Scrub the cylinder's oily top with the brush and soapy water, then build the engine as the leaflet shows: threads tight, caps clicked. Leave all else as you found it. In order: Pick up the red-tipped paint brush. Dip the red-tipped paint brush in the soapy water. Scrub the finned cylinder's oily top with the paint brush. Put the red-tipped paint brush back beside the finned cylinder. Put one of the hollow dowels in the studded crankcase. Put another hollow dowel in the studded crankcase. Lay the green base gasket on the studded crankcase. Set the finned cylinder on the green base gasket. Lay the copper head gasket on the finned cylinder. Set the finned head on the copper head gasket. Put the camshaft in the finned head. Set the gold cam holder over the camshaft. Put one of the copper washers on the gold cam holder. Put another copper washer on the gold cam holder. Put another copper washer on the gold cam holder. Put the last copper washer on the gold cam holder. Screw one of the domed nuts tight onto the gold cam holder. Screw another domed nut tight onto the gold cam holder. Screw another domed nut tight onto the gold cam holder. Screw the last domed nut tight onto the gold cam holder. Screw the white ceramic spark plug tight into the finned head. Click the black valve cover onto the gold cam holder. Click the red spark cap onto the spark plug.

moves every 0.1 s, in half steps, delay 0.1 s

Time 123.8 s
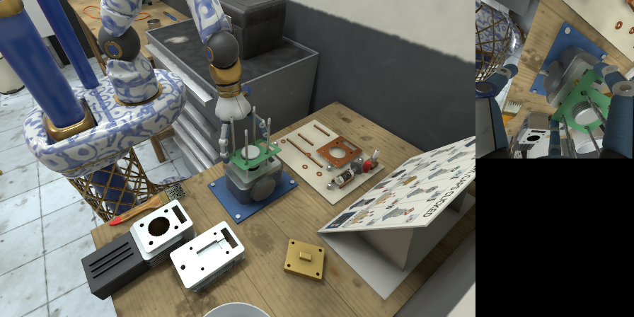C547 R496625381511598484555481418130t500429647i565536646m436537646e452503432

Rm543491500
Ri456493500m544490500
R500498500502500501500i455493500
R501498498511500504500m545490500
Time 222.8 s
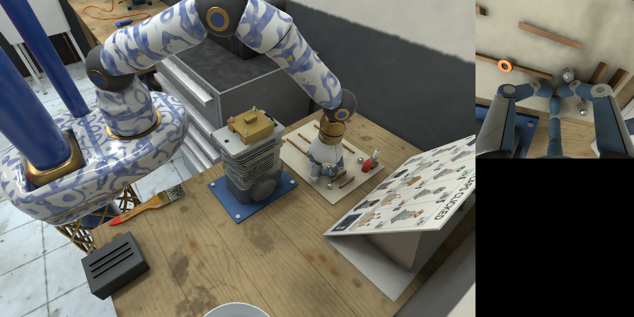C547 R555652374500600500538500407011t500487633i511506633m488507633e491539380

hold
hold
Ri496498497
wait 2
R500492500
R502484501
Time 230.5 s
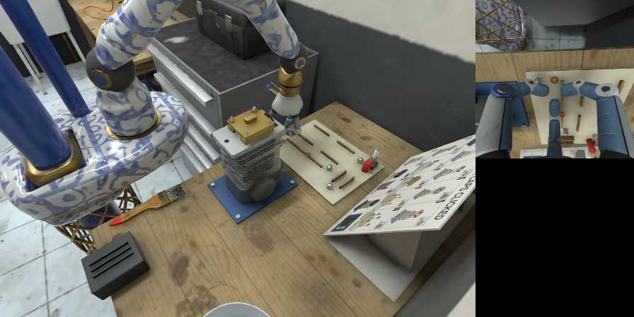C547 R532641411500600500600500504021t500482632i516509633m484509633e480519393

R498522499
R498544499
R498548499
R498538499
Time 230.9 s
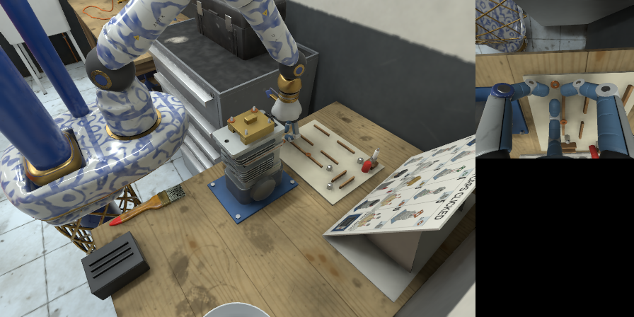C547 R532647411500600500600500504021t500482632i516509633m484509633e482522394

R498526499
R499518502
hold
R500502500
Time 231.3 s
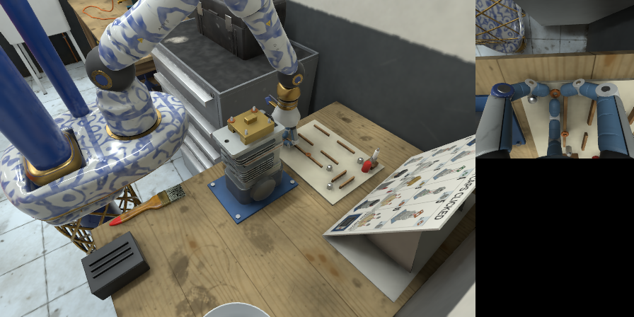C547 R532653411500600500600500504020t500482632i516509633m484509633e485525395

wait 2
Rt500503500i498499500m502499500
Rt500505500i496498500m504498500
Rm504498500
Rt500504500i496497500m504498500
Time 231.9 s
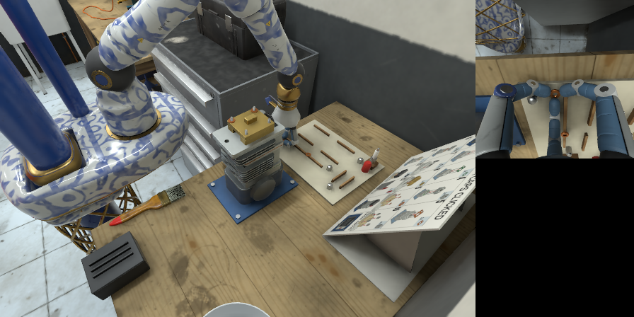C547 R532653411500600500600500504015t500485632i514508633m487508633e485526395

Rt500504500i496497500m504498500
Rt500501500i500499500m502499500
Rt500501499i497499498m503498498
Rt500502498i495498496m505497496
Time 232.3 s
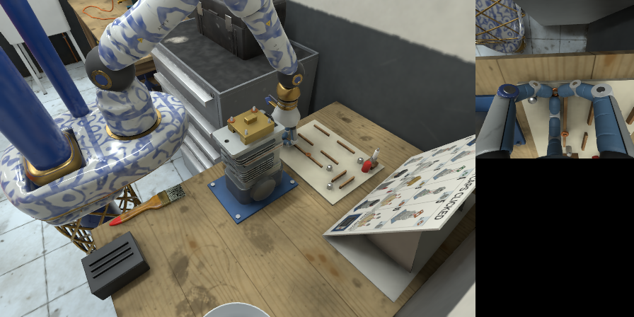C547 R532652411500600500600500504011t500487633i513507633m489507633e485525395

Rt500502497
hold
hold
Rm504498497
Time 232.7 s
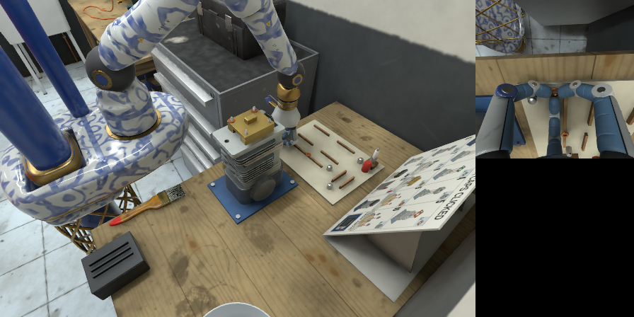C547 R532653411500600500600500504011t500486632i512507632m489506633e485526395

hold
hold
R500492500
R500484500
R500480500
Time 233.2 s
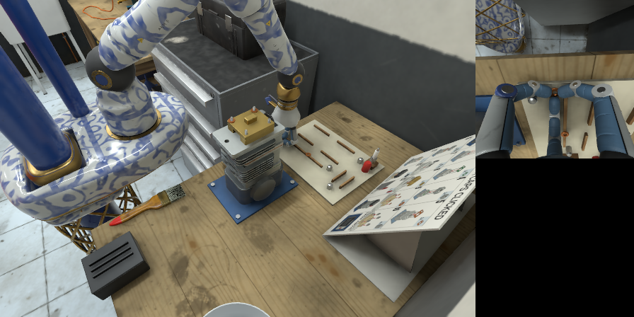C547 R532652411500600500600500504011t500486632i512507632m489506632e485525395

R500474500i497497497
R501460498
R500442496500502500500
R495418492500504500500
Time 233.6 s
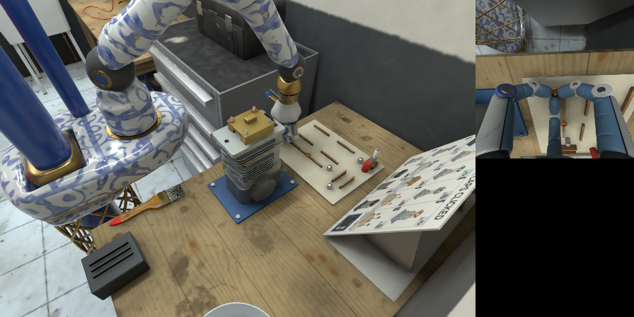C547 R532646411500600500600500504011t500486632i512507632m489506632e482521394

R491396484500508500500
R485386473502512501500
R480386462501514503500
R476390452499520502500
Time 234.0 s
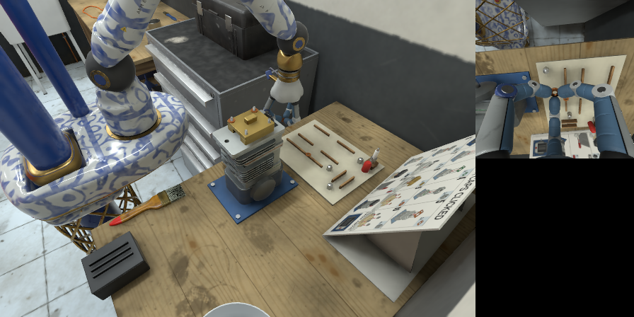C547 R530624407501600500600499498011t500486632i512507632m489506632e469509392

R468396443499524502500e423456490
R462406432499528502500e423462490
R459414422499532502500
R455422416499536502500
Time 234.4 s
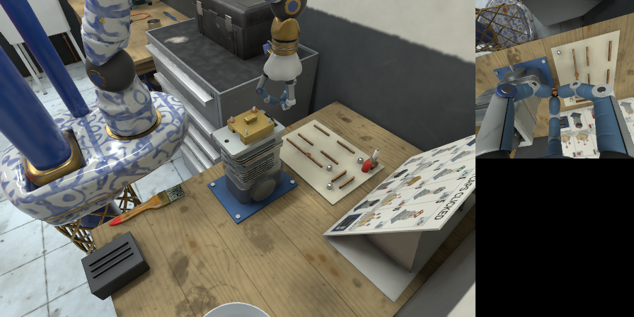C547 R523602395501600500598499481011t500486632i512507632m489506632e452499390

R449432410499538502500i497496498
R445446402499540502500
R444460399499542502500
R444478399499542502500
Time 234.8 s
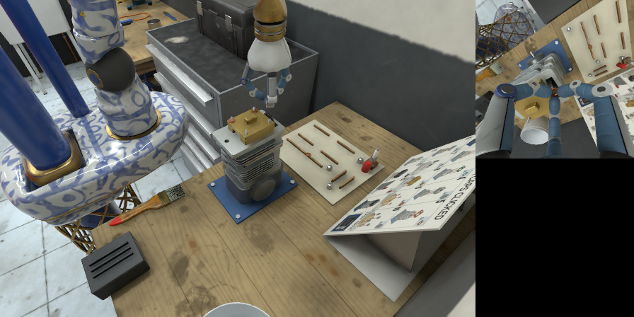C547 R512587376501600500589499454011t500486632i512506632m489506632e438494391

R450496408499538502500
R463514434499526502500
R478526462499516502500
R491520484
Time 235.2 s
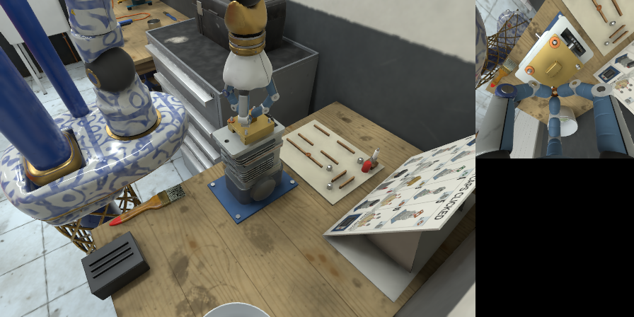C547 R501585357500600500574500432011t500486632i513506632m489506632e433493390

hold
hold
R500498500
hold
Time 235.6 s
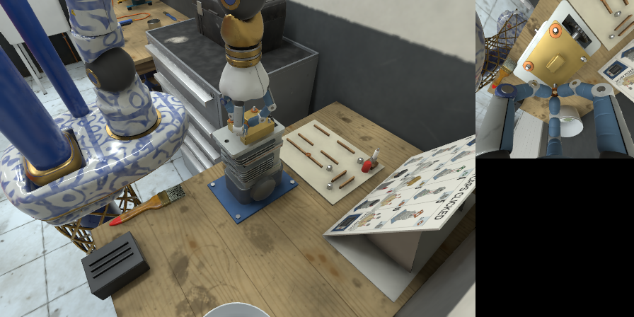C547 R500588355500600500571500430011t500486632i513506632m489506632e434494389

hold
R500506500i495498497m503497497
R500512500
R501512498
R500510500
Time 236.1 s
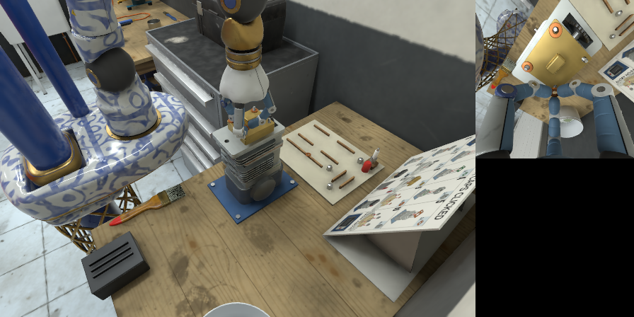C547 R500589355500600500571500430011t500486632i512506632m489506632e434494389

R500508500
R500508500
R500510500
R500510500
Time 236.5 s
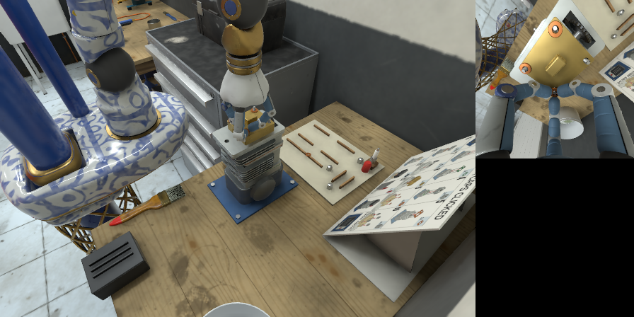C547 R500591355500600500572500430011t500486632i512506632m489506632e435494388

R500506500
hold
hold
Rt500503499i497499498m503497498
Rt500501499i499500499m501499499
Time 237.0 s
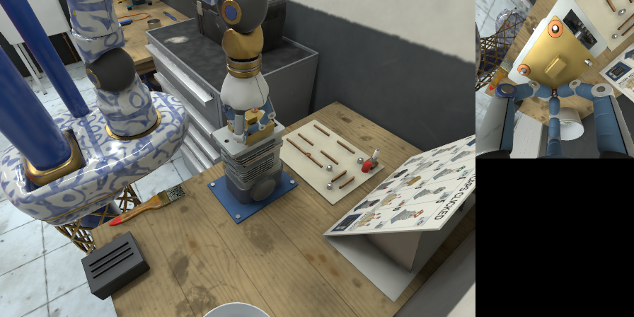C547 R500593355500600500572500430011t500486632i512506632m489506632e436494388

Rt500499500i501500500m499500500
Rt500498500i501501500m499501500
Rt500497500i502501500m498501500
Rt500497500i503503500m496503500
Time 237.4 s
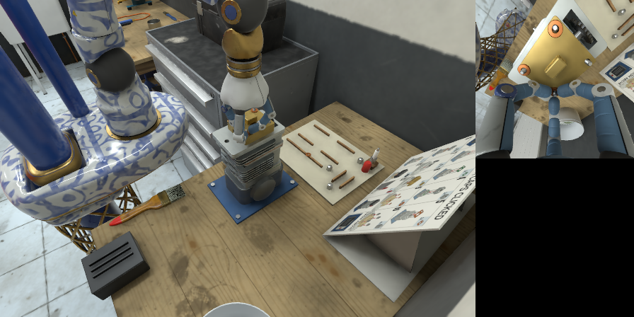C547 R500592355500600500572500430012t500485632i513506632m488506632e436494388

Rt500497500
hold
hold
hold
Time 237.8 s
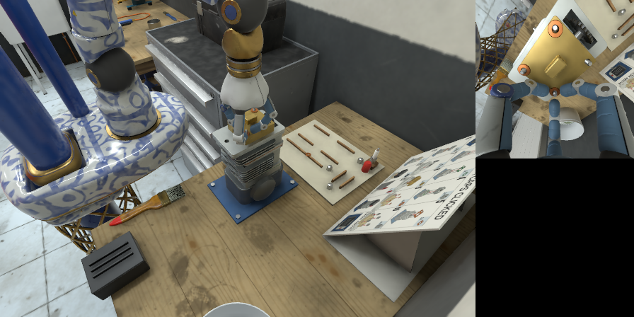C547 R500592355500600500572500430020t500482632i515509632m484509632e436494388

R500482500
R505464504t500501500
R525462518501496498500
R550468536500492500500
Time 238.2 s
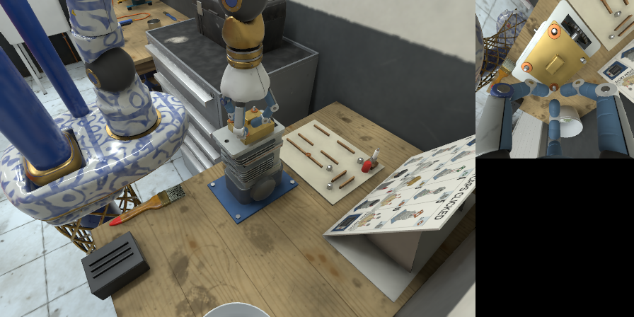C547 R501588356500600500572500430020t500482632i516509632m484509632e434494389

R575484556500488500500
R589502568500484500500
R592518572500484500500
R591534571501484498500e570528484
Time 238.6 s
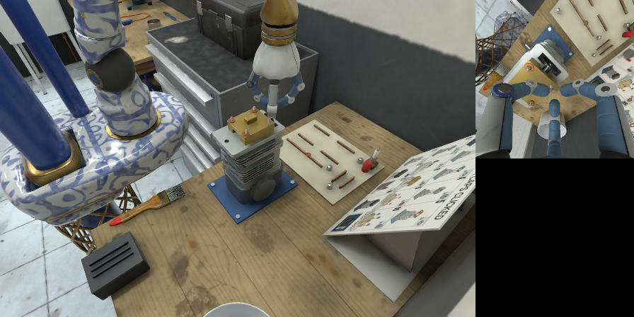C547 R518585368500600500578500438020t500482632i516509632m484509632e442496388

R586548567501486498500
R579562562501486498500
R573578556501488498500
R562588550501490498500
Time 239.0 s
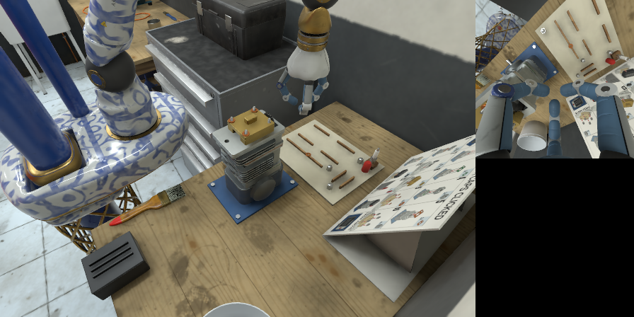C547 R536597383499600500585500447020t500482632i516509632m484509632e459503386

R551600539501490498500
R541608533501492496500
R530610522
R518608513499498497500
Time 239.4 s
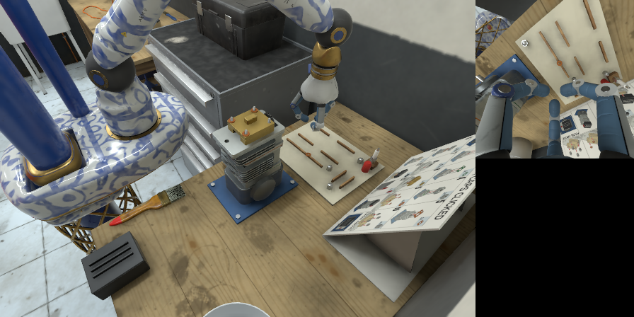C547 R547619391500600500588500452020t500482632i516509632m484509632e475515387

R508588507e536544495
R503564503501498498500e524532492
R500542500e516520498
R500528500e509512499
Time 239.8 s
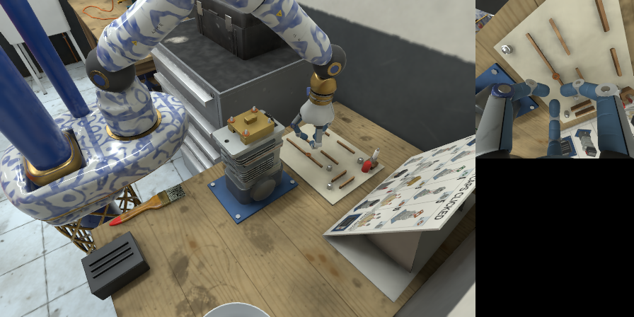C547 R549637393500600500588500453020t500482632i516509632m484509632e485526386

R498514499
hold
hold
R500500500
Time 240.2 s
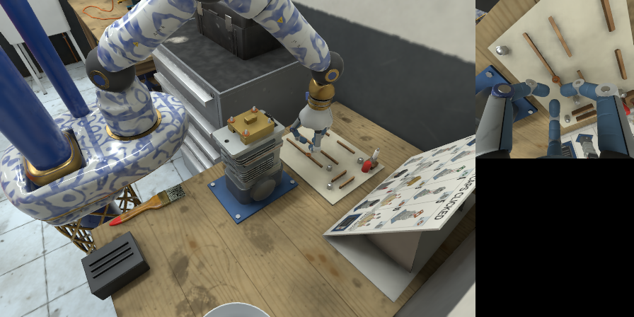C547 R549639393501600500588500453020t500482632i516509632m484509632e485527386

R500504500
R501522498
R501540498499500502500
R503544499
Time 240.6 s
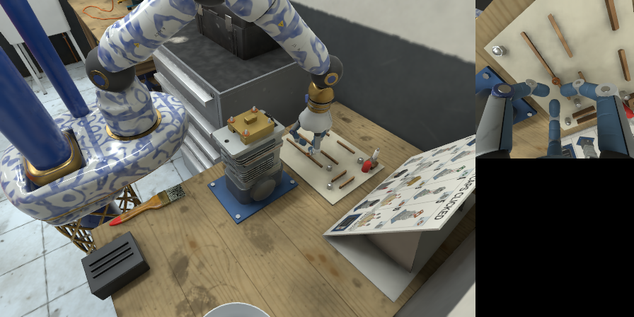C547 R549642392500600500588500453020t500482632i516509632m484509632e486528386

R502536501
R500526500
R498516499
R498508499
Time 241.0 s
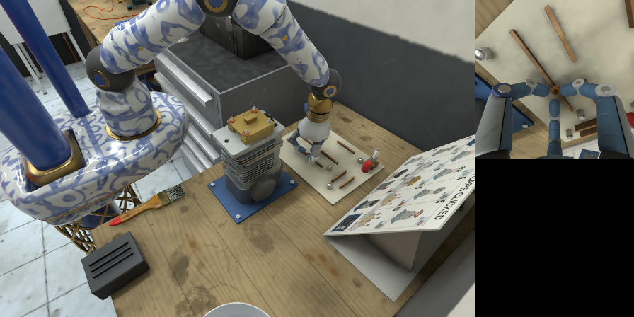C547 R550650392500600500588500453020t500482632i516509632m484509632e489533386

hold
hold
Rt500502500i498499500m502499500
Rt500504500i496498500m504498500
Rt500504500
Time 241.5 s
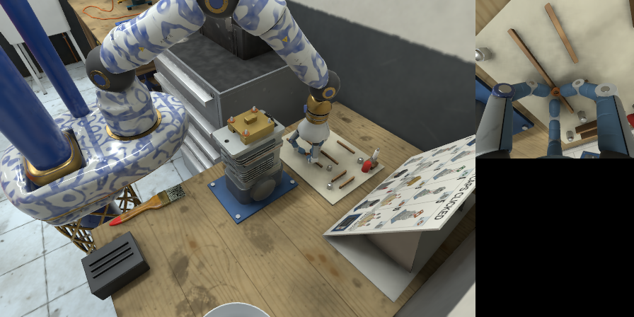C547 R549650392500600500588500453018t500484632i515509632m485508632e490533386

Rt500504500i496498500m504498500
Rt500504500i496498500m504498500
Rt500504500i496498500m504498500
Rt500500499i498498498m502499498
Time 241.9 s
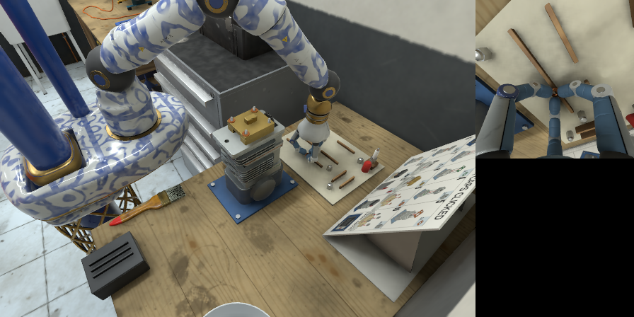C547 R549650392500600500588500453011t500487633i512507633m488507633e489533386

Rt500502497i495497495m505497495
hold
Ri495498496m504498497
Ri495498497
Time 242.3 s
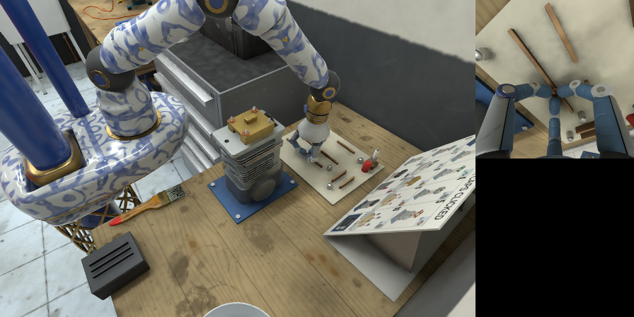C547 R549650392500600500588500453011t500487632i512506633m488507632e489533386

hold
hold
R500492500
R500484500
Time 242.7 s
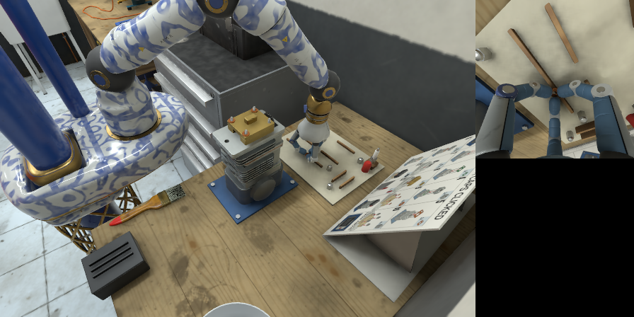C547 R549650392500600500588500453011t500487632i512506633m488507632e489533386

R500478500
R500472500
R497452497500502500500
R490430492500506500500
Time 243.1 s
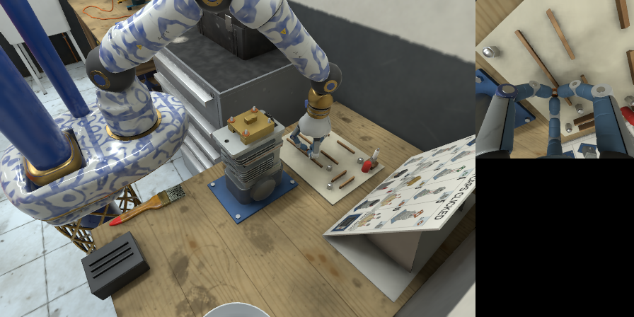C547 R549644392500600500588500453011t500487632i512506633m488507632e488531387

R480406484500510500500
R471392476500516500500
R459390467499522502500e433432491
R452392462499526502500
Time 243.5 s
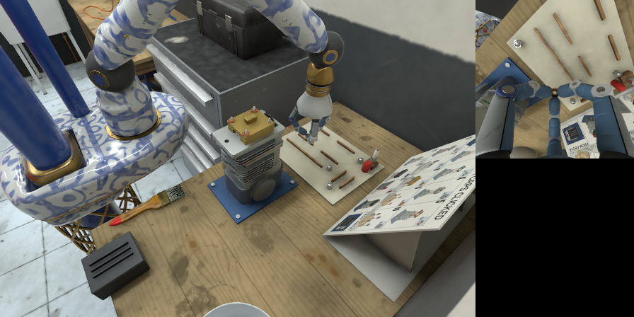C547 R544623388501600500583499445011t500487632i512506633m488507632e478518386

R446396456499530502500
R441402452501532503500
R436406450501536503500
R431414446499538502500
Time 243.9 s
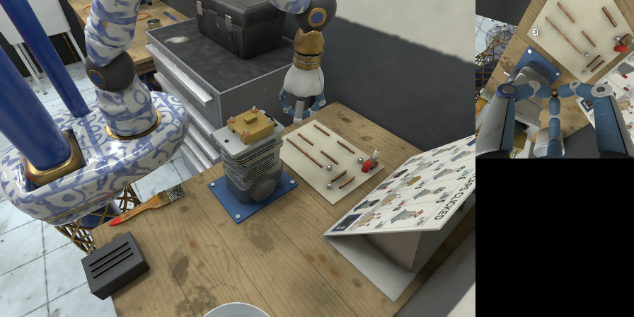C547 R532601378501600500569500427011t500487632i512506633m488507632e461505386

R427426444499538502500
R431442446501538503500
R448474457501530503500
R466502472499520502500
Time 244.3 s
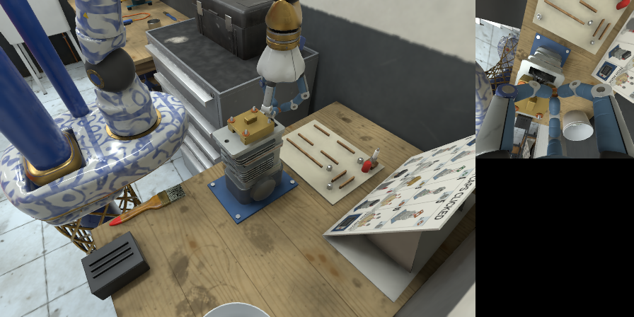C547 R517587367501600500546500411011t500487632i512506633m488507632e445497388

R482508485
hold
hold
hold
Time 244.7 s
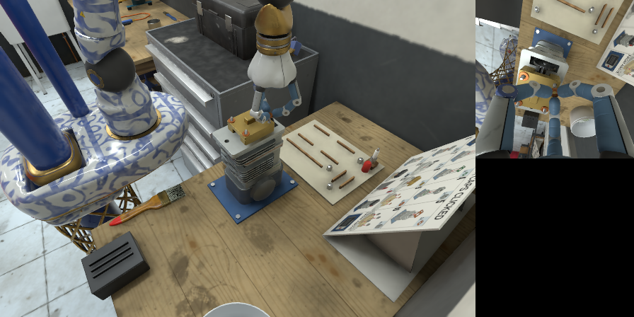C547 R513588364500600500540500409011t500487632i512506633m488507632e442496389

R502508501
R502514501
R500512500
R499508502
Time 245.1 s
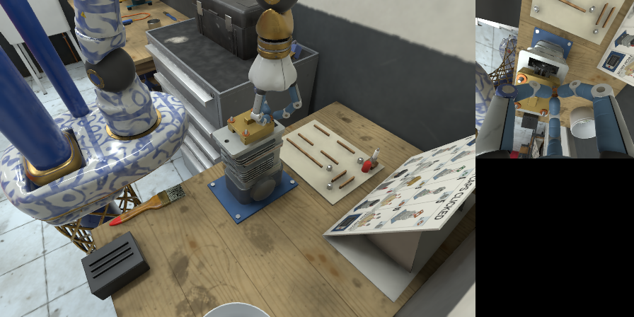C547 R514590364500600500540500409011t500487632i512506633m488507632e443496388

R499508502
R500508500
R500508500
R500510500
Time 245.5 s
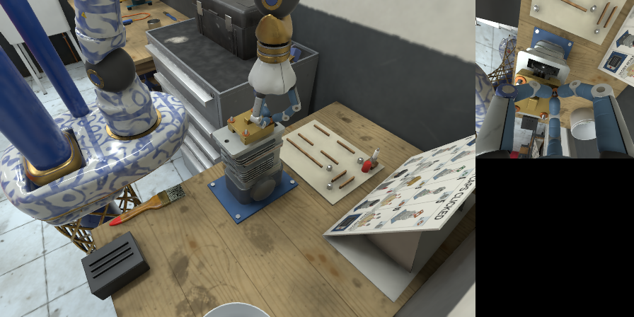C547 R514592364500600500540500409011t500487632i512506633m488507632e443496388

hold
hold
hold
Rt500501499i497499498m502498498
Rt500501500i499500500m501500500
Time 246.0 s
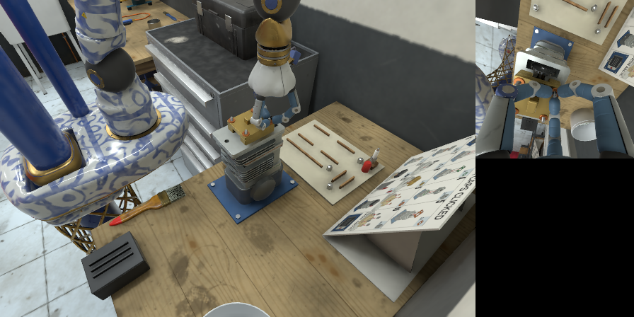C547 R514593364500600500540500409011t500487632i512506633m488507632e444496388

Rt500499500i501501500m499501500
Rt500498500i502501500m498501500
Rt500497500i503501500m497501500
Rt500496500i504502500m497502500
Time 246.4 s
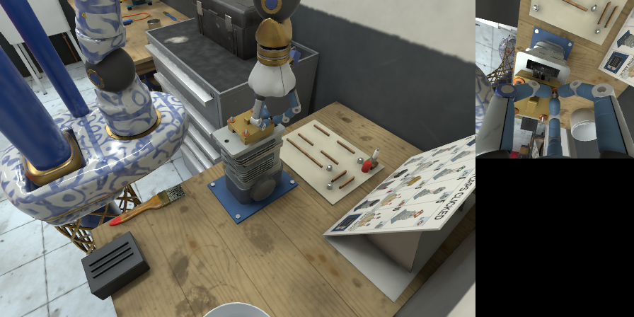C547 R514593364500600500540500409014t500485632i513507633m487507632e444496388

hold
hold
Rm499501500
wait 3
R500480500t500499500i500501500
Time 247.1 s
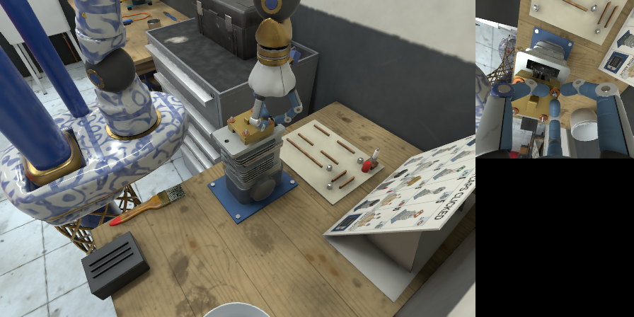C547 R514593364500600500540500409021t500482632i516509633m484509632e444496388

R501462503500498500500
R505458519500478500500
R511466538500454500500
R515486551500440500500
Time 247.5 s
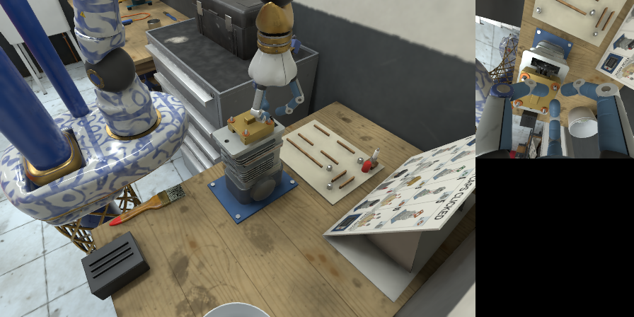C547 R514586366500600500547500412022t500481632i516510633m484509632e442495389

R517506556502434501500
R518522558502430501500
R518532558500430500500
R516540558500432500500e521508495
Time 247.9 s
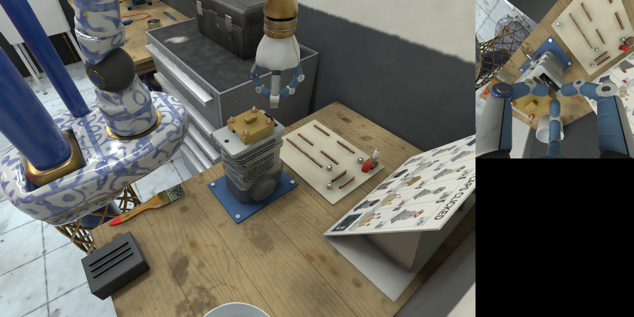C547 R518587378500600500583500445022t500481632i516510633m484509632e443496391

R516546560500432500500e526510493
R515556557502430501500
R516566558503430499500
R516582558501432498500
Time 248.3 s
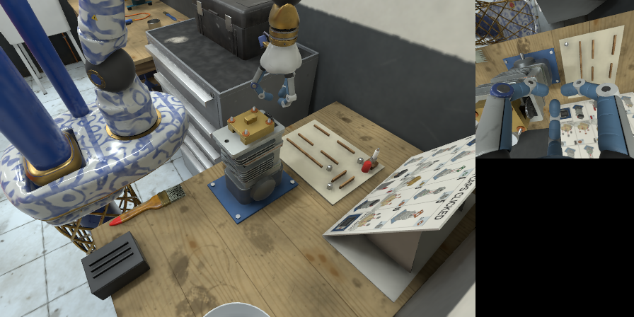C547 R521597391499600499600501495022t500481632i516510633m484509632e449498390

R513596554500436500500
R512608547500446500500
R510612536501458498500
R504602523501472498500
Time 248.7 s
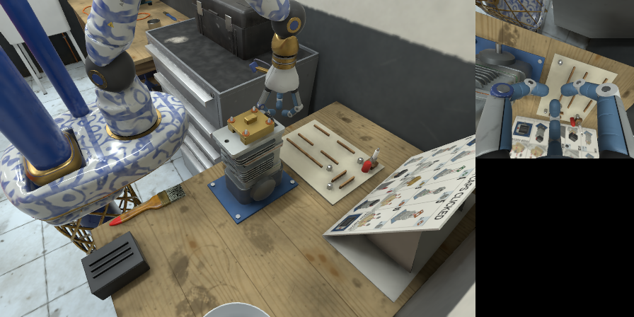C547 R525618402499600499591501542022t500481632i516510633m484509632e463505389

R500586511501486498500
R500558504501494498500
R499534502
R498514499
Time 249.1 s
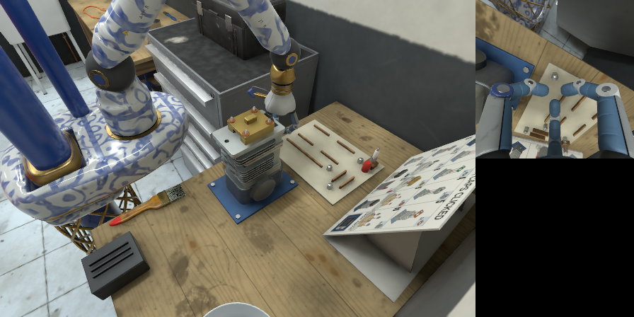C547 R526637406500600500584501554022t500481632i516510633m484509632e474514390

hold
hold
hold
hold
R501522498
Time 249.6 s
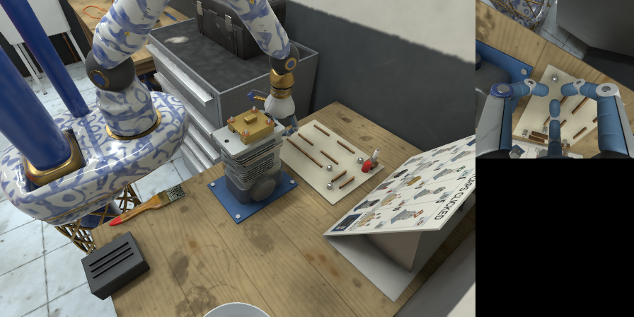C547 R526639406500600500584500554022t500481632i516510633m484509632e475515390

R501544498502500501500
R501550498e527530491
R500542500
R500530500
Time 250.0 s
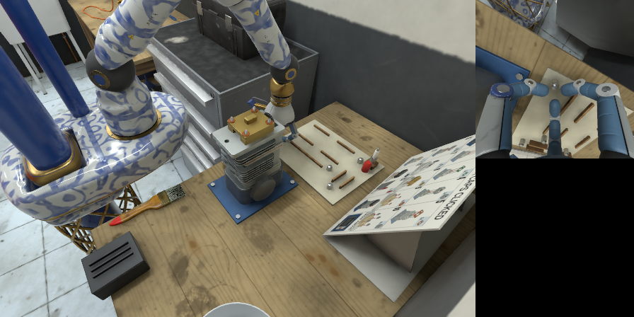C547 R526646406499600500584500554022t500481632i516510633m484509632e480519389

R500522500
R500512500
hold
hold
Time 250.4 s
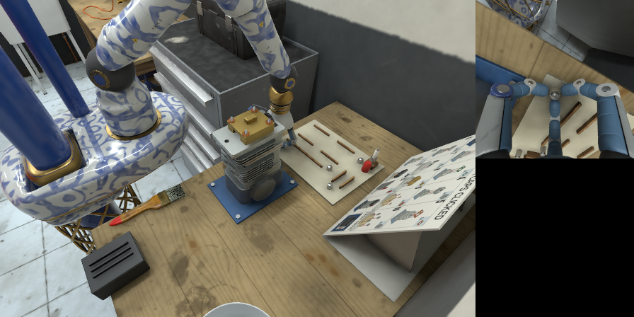C547 R526652406500600500584500554022t500481632i516510633m484509632e482523389

Rt500502501i498498500m502499500
Rt500505501i496497500m504497500
Ri496497500
Rt500505500i495498500m504497500
Rt500505500i495498500m504498500
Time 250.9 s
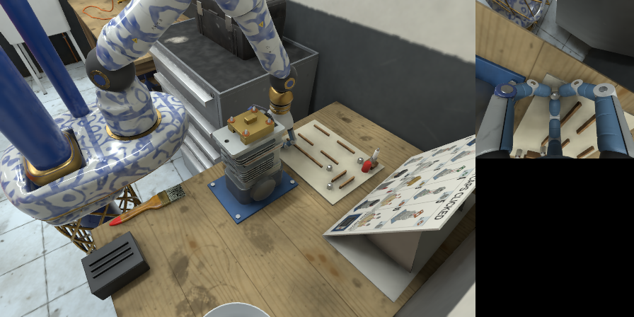C547 R526652406500600500584500554014t500485633i513507633m487507633e482522389

Rt500501499i498499499m502499499
Rt500502497i495497496m505497496
Rt500505495i492495493m508495493
Rt500506495i491495493m509495493
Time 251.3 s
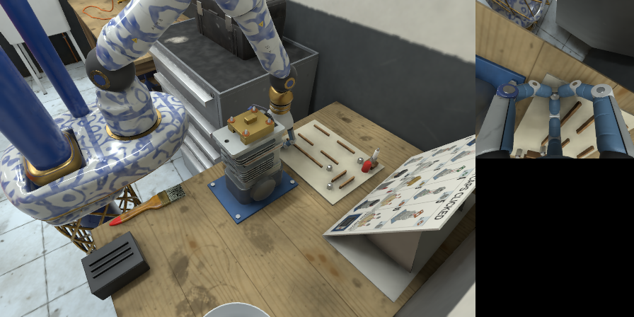C547 R526652406500600500584500554011t500486633i512507633m488507633e482522389

Ri492495494m508496494
Rt500505497m508496495
hold
hold
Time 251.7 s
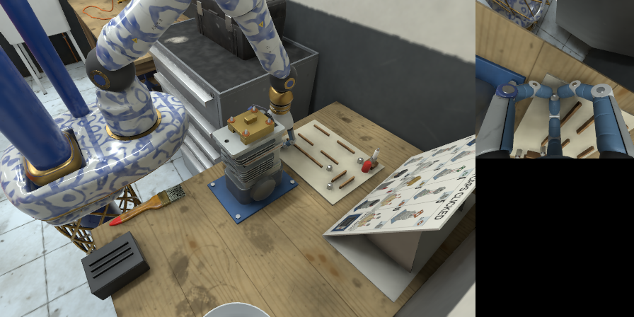C547 R526652406500600500584500554010t500487632i511506632m489506632e482522389

R500488500
R500476500
R498466499
R500454500
